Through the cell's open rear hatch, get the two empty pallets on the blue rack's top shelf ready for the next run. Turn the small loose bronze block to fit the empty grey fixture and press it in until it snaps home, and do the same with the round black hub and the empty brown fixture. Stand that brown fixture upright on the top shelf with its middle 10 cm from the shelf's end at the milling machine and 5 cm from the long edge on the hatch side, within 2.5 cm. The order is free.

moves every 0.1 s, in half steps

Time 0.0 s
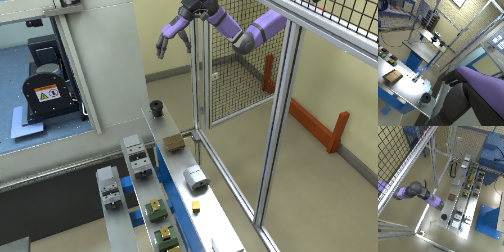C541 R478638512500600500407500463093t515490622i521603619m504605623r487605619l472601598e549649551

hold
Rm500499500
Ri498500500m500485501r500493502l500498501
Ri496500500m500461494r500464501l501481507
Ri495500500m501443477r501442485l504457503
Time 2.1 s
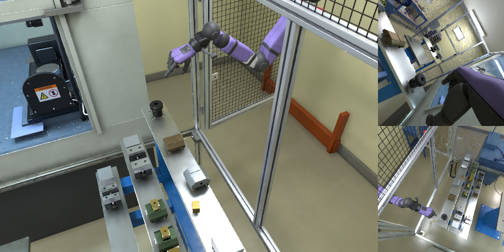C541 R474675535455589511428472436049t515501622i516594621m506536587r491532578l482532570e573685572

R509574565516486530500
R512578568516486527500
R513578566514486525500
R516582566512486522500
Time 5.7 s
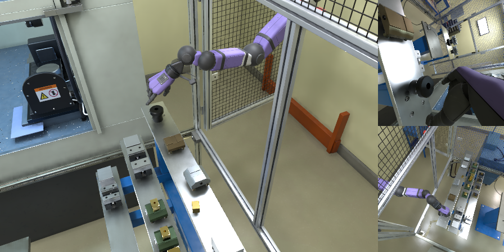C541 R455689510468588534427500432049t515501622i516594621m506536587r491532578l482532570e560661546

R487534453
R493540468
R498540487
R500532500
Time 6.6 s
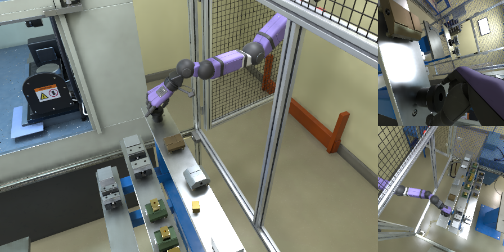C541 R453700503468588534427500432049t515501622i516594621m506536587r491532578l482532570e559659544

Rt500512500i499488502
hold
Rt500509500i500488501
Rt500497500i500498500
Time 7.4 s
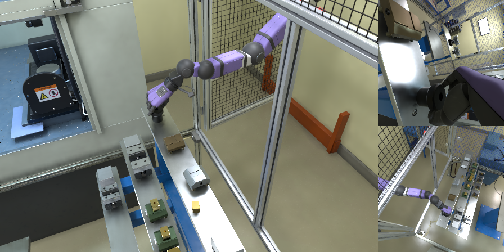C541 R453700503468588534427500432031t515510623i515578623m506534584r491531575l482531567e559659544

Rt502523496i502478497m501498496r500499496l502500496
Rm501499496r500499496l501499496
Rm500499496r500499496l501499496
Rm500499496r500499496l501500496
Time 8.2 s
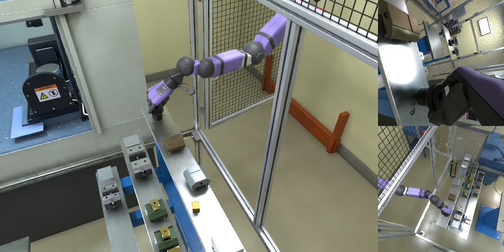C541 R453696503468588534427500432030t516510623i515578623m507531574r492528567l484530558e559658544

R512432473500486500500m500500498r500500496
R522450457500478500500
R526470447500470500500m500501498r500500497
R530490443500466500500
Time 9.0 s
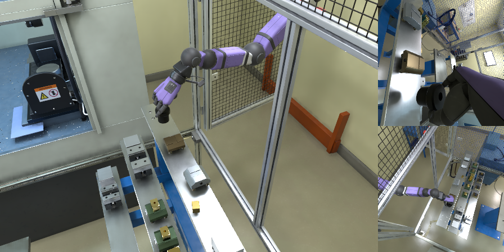C541 R463685482456588519461500408030t516510623i515578623m507532570r492529564l483531557e559659544

R530500440499466499500t500523496i502477497
R530496440499466499500
R529498442499466499500
R525498449499470499500
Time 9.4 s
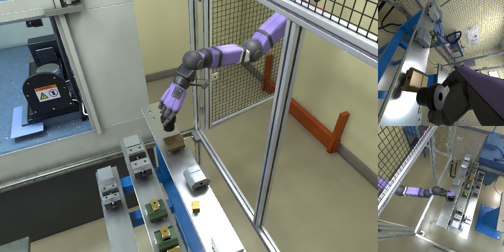C541 R470685469453588508484500401030t516510623i515578623m507532570r492529564l483531557e556654544

R519498460499476499500
R515498470499482499500
R510500479499488499500
R504504487
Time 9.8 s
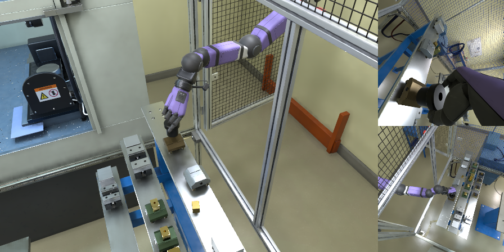C541 R473684462453588501497500400030t516510623i515578623m507532570r492529564l483531557e554649542

R501510496
R500508500
R500504500500498500500
Rt499523495
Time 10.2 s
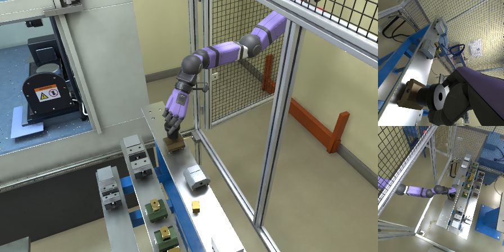C541 R473686461453588500499500400030t515510623i515578623m507532570r492529564l483531557e554648542

R500500500
hold
hold
R499502499
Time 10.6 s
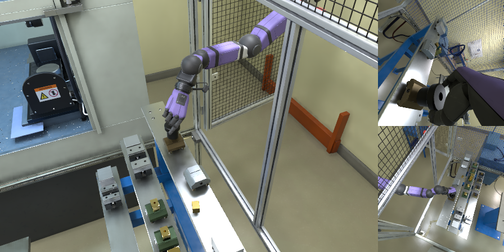C541 R473686461453588500500500400030t514511623i515579623m507532570r492529564l483531557e554648542

R499506496501500499500
R499508493503500497500
R500506492503500497500
R501506496
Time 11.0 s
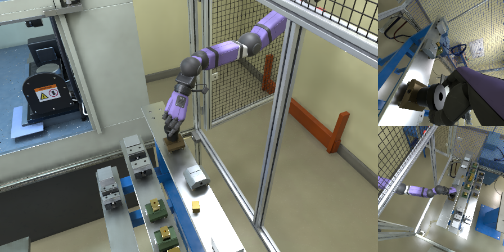C541 R473688460455589501500501400030t514511623i515579623m507532570r492529564l483531557e554646541

R501506499
R500506500
R499506499
hold
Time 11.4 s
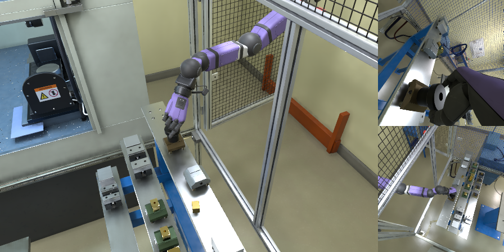C541 R473690460455589501500501400030t514511623i515579623m507532570r492529564l483531557e554646540

hold
R501504501t502527494i503471495
R501506501500502500500t504542486i506457487
R501510501t504545484i506454485
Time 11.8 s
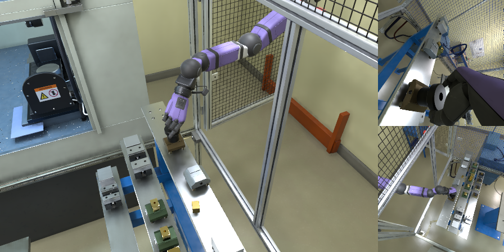C541 R473690460455589501499501400029t514511623i514578623m507532570r492529564l483531557e554647540

R503514503501502499500t505547482i508453483
R504520504501504499500
R506528506501504499500
R507532504501504499500t507544484i507453485
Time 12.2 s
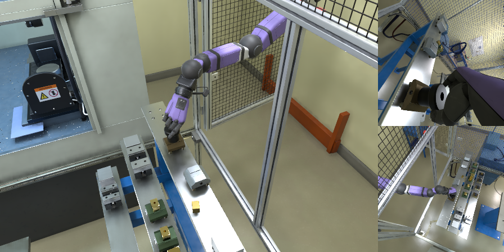C541 R473691460454589502497501400027t511513622i514580622m507532570r492529564l483531557e555649540

R506534506500504497500t508541485i508455487
R507538507t507538487i506458489
R506538506503502497500t507535489i506462491
R504528504503500497500t507532491i505465493
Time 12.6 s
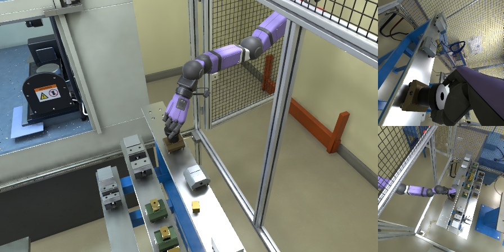C541 R473691460454589502494500400028t511513622i517579623m507532570r492529564l483531557e556651541

R506518503503494497500t506531492
R501508501503492497500
R497498500503492497500i505466493
R499496499t506535490i505464492
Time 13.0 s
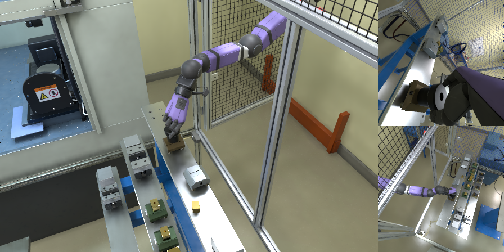C541 R473690460455589502498501400029t513512623i515579623m507532570r492529564l483531557e554647540

R500494500t505540487i505459489
Rt504544484i505455486
Rt504545483i505454485
R499494499
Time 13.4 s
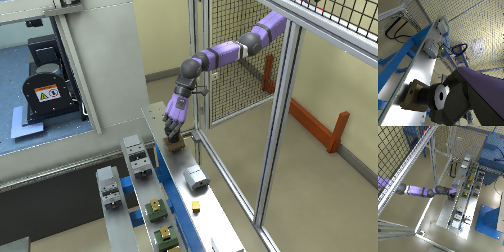C541 R473690460455589502499501400028t513512623i515579623m507532570r492529564l483531557e554646540

Rt504543485
hold
R500494500t503541486i504456487
R497480506t503539487i504458488
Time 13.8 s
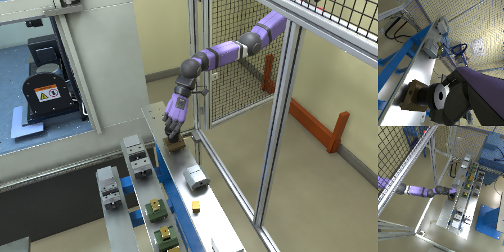C541 R473690460455589501499501400028t513512623i517579623m507532570r492529564l483531557e554646540

R492466517t503538488i504459489
R478466543t502536488i506461490
R470480568t501534490i506464492
R464492585t500533490i504464492
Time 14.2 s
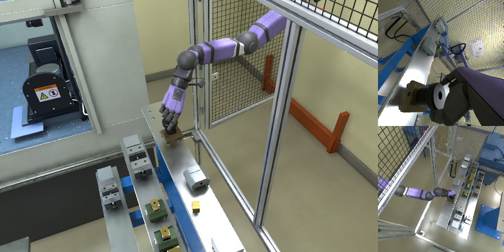C541 R470685469455589501499501400027t511513623i523579624m507532570r492529564l483531557e551647546

R463490587t504537488i497460489
R461490588i501460489
R461496591t505536489i504460490
R460498590i506461490
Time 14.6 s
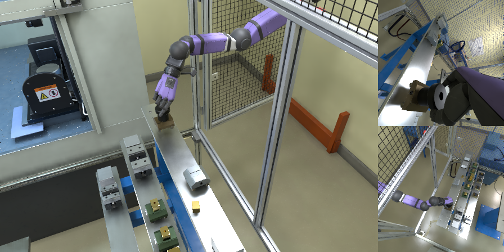C541 R463685485455589501499501400028t512513623i515579623m507532570r492529564l483531557e545647557

R460496587
R468494575t503537488i501460489
R474496561
R481498543
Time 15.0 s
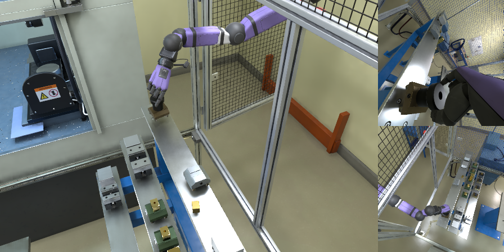C541 R455685504455589501499501400027t510513622i522579623m507532570r492529564l483531557e541645567

R486498531t508536489
R495502514
R496510504
R499510499
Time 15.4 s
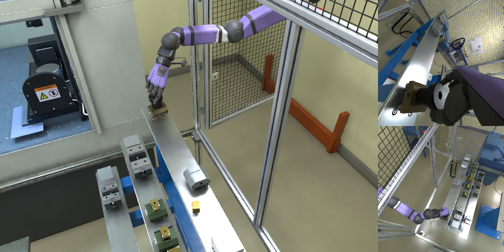C541 R453687509455589501499501400028t513513623i523579623m507532570r492529564l483531557e540644569

R499502499t507538488i498460489
Rt507539487i498458488
Ri503459489
R500496500t500538487i506461490
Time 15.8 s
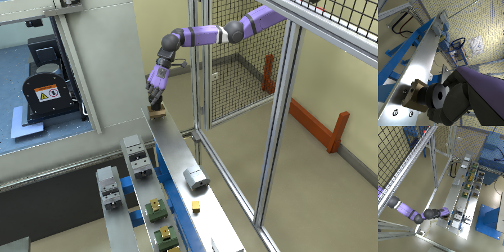C541 R453687508455589501499501400028t518512623i513578623m507532570r492529564l483531557e540644569

Rt498537488i506462491
Rt497536489i506463491
Rt498535489i506464491
Rt499535489i506463491
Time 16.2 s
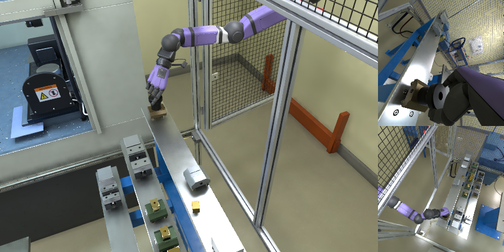C541 R453688509455589501499501400028t516512623i514579623m507532570r492529564l483531557e540645569

Rt499535489
Rt499535489
hold
Rt500536488i505461490
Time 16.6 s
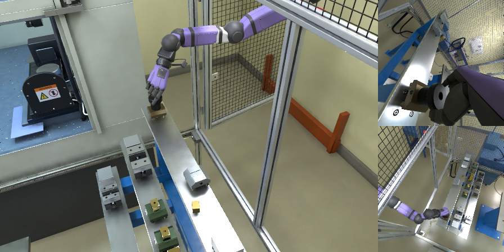C541 R453688509455589501499501400028t513512623i515579623m507532570r492529564l483531557e540645569

hold
hold
hold
R499502499501500499500
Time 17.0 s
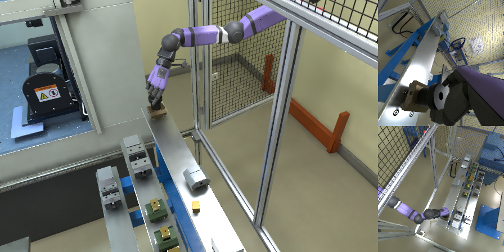C541 R453688509455589501499501400028t512512623i516579623m507532570r492529564l483531557e540645569

R499508499503500497500
R499510499503500497500
R499506499
R500504500
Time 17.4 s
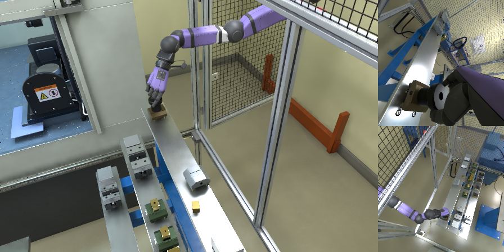C541 R453690508457590503499503400028t512512623i516579623m507532570r492529564l483531557e540643568

R501504499
hold
R501504499
hold
Rt502536489
R500508500t501527494i504470495
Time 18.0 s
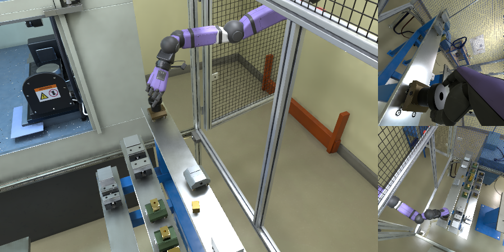C541 R453690508457590502499502400028t511512623i515579623m507532570r492529564l483531557e540644568

Rt500510499i501490500r500500499
R503504500t501500500i500501500r500500499l499500500
R503504500t500499500i499503500r499500500l500500499
R501500499t501499500i500504500r499500500l501500500
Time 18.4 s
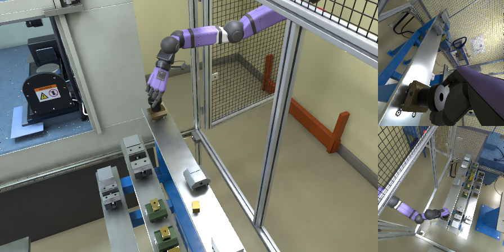C541 R453691509457590502499502400032t510509623i515581623m507532570r492529564l482531556e540644568

R501490499t501498500i500504500r501500500l501500500
R503482500t503491499i500510499m500501508r500500503l500500506
R510468498499504499500t504488498i500512498m500502511r500502509l500499507
R523462494499510499500t503492498m500502511l500500507
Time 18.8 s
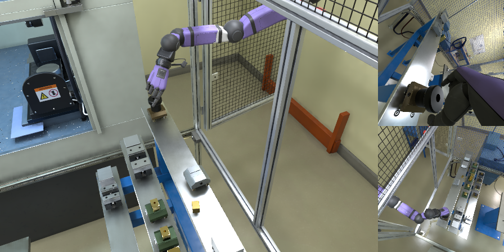C541 R454686508457590503498502400046t513500622i515591622m507533577r492529569l483531560e540644568

R545476485496520499500t502498500m499503508r499501505l500500506
R566494478494528497500t501502501m499502506r499501505l500502507
R583514486494530497500r500501503l500502506
R591524499493530499500m500501502r500501503
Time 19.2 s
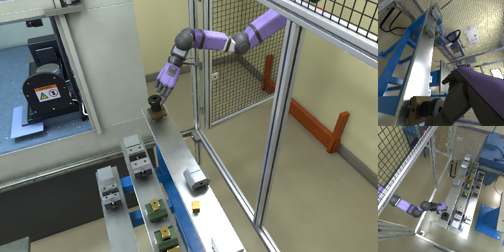C541 R466684505459591507480499402051t515499622i515595621m506535586r491531577l482532568e550660566

R594538516494528497500
R589544526496524499500l500500502
R582548533496518499500
R581550540497516497500
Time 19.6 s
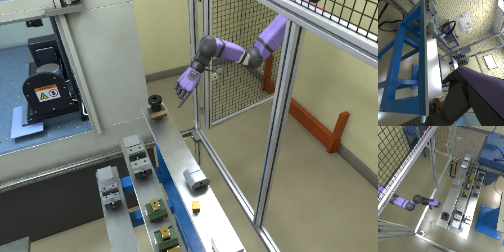C541 R486693510461592510463495407051t515499622i515595621m506536587r491531578l482532570e566679569

R577548544499516499500
R578550543499516499500
R578552540497514497500
R574548539496514499500
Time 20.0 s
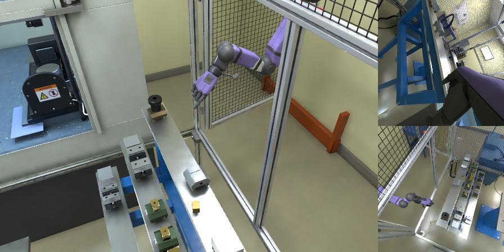C541 R503703520463592513452493412051t515499622i515595621m506536587r491531579l482532570e585693576

R565542536497512500500
R558536532499510499500
R548530528500510500500
R550530526500510500500
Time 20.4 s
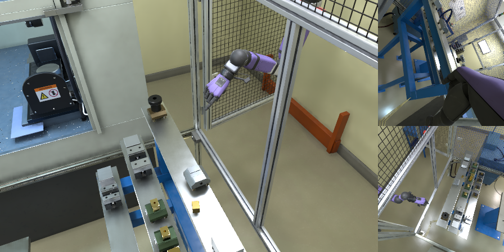C541 R516711526465593514445492417051t515499622i515595621m506536587r491531579l482532570e607700582

R554532530499510501500
R550530535499510501500
R557536536497512500500
R566544539497514500500
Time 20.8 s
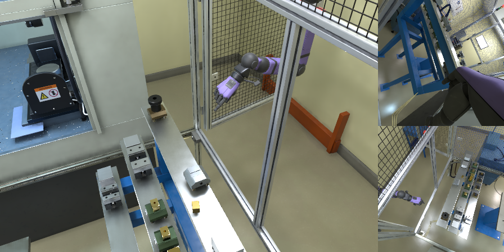C541 R528718533467593514439490421051t515499622i515595621m506536587r491531579l482532570e625702589

R573548543499514499500
R567544540499514499500
R556536535500512500500
R544528526500510500500
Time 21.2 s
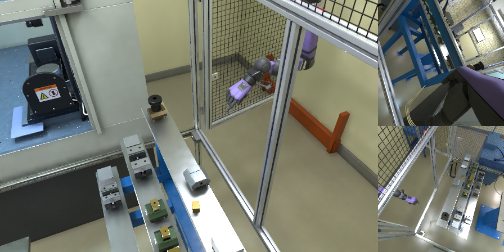C541 R542727542469594516432490428051t515499622i515595621m506536587r491531579l482532570e639700602

R528518517
hold
R501502501500502500500
hold
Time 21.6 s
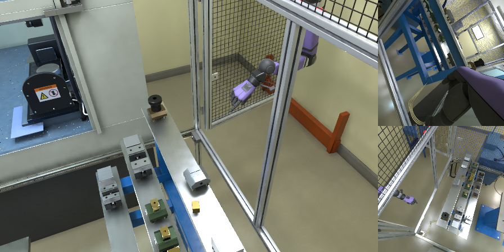C541 R546730544469594517430490430051t515499622i515595621m506536587r491531579l482532570e641699606

hold
hold
B500502500
B500506500
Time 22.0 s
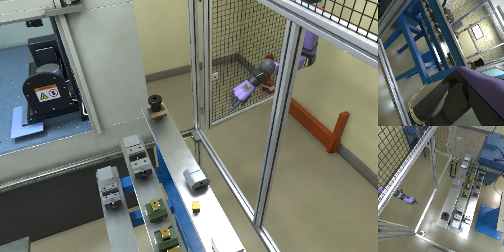C541 R546730543469594517429490430051t515499622i515595621m506536587r491531579l482532570e641699606

B500513500
B500521500
B500529500
B500536500
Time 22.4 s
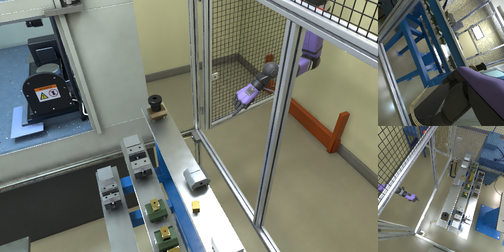C541 R550730534469594517429490430051t515499622i515595621m506536587r491531579l482532570e644699598

B500542500
B500547500
B500552500
B500557499
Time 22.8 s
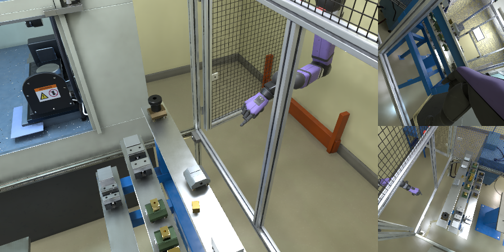C541 R558730515469594517429490430051t515499622i515595621m506536587r491531579l482532570e651699579

B500562499
B500565500
B500568500
B499570500
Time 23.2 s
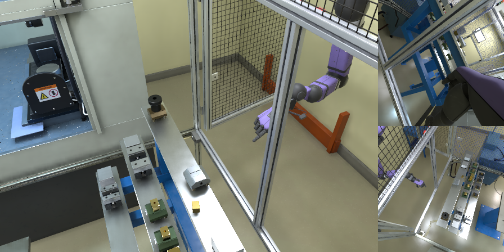C541 R568729488469594517429490430051t515499622i515595621m506536587r491531579l482532570e662699554

B499572500
B500573500
B500573499
B500572499
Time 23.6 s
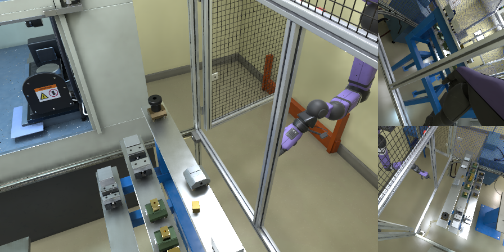C541 R580730459469594517429490430051t515499622i515595621m506536587r491531579l482532570e673699524

B500570500
B500568500
B500566500
B499562500
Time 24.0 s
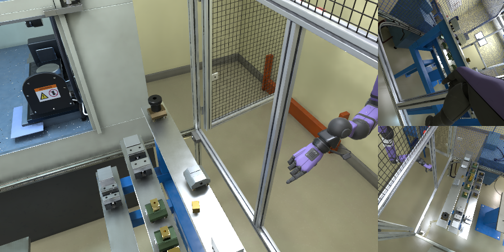C541 R591729432469594517429490430051t515499622i515595621m506536587r491531579l482532570e684699497

B499558500
B500553500
B500547500
B500541500
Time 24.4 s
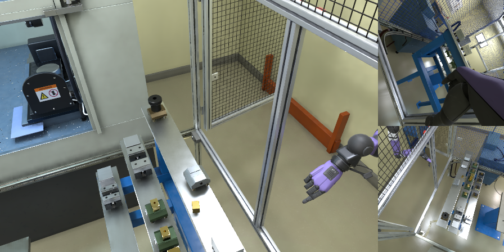C541 R599730411469594517429490430051t515499622i515595621m506536587r491531579l482532570e693699475

B500536499
B500529499
B500522500
B500515500
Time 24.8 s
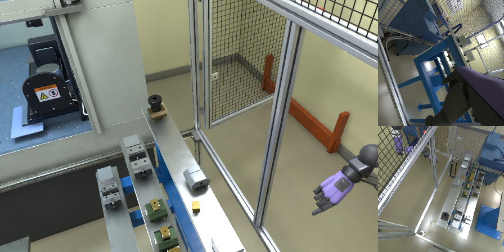C541 R603730401469594517429490430051t515499622i515595621m506536587r491531579l482532570e698699463

B500507500
hold
hold
hold
